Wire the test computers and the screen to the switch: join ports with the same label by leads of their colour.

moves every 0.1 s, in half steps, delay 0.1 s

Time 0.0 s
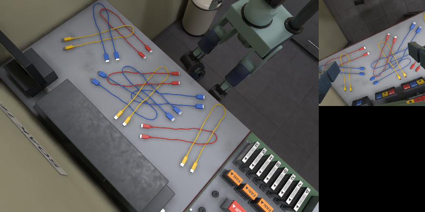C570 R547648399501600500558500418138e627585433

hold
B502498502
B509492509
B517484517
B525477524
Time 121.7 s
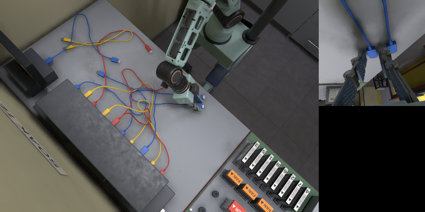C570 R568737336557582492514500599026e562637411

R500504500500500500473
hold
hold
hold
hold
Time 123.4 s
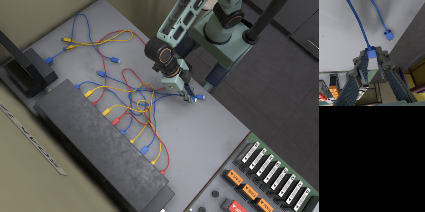C570 R554717338554582481533500594018e566633418

R482474459500540500500
R491490441500550500500
R497500428500556500500
R501504426500558500500
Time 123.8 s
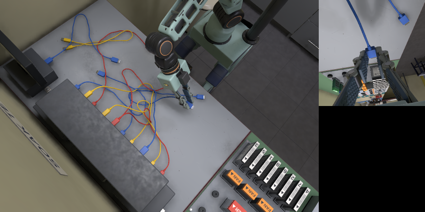C570 R551713328546581465561499579018e569631419

R499504425499558502500
R500504428499558502500
R499502425499558502500
R498504427499558502500
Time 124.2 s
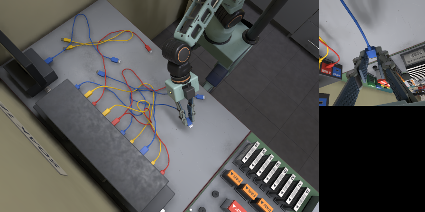C570 R551714312527582449589499546018e576629418

R500504428500558500500
R503504427500558500500
R500504428499558502500
R500504428499558502500
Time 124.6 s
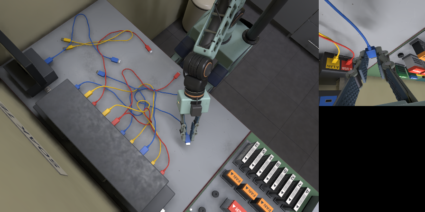C570 R550715296503582443600499504018e581629413

R501502426499558502500
R502504425500558500500
R500506428499558502500
R496512430499554502500
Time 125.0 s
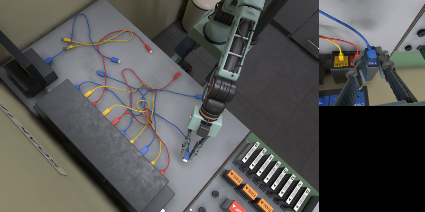C570 R550715280479583448592499462018e588632400

R493520435499548502500
R481538446499536502500
R474552456499524502500
R471552464497516501500
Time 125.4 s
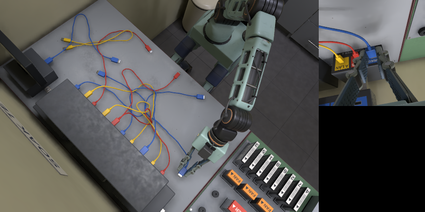C570 R547721267463582458575500434018e596643382

R472542470497510501500
R480526479
R486512488
hold
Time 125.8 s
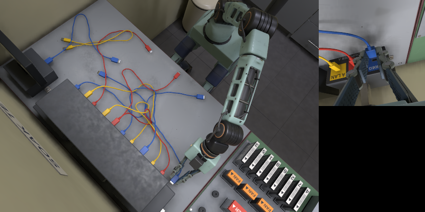C570 R542729262460582459571500430018e595651373

hold
hold
hold
hold
hold
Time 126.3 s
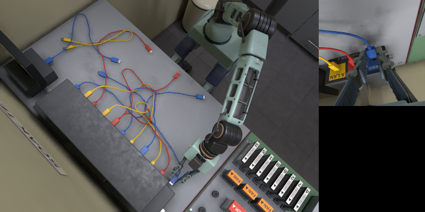C570 R541729261460582459571500430018e594652372

R496500495
R491500489
R489502488
R491502489
R491500492
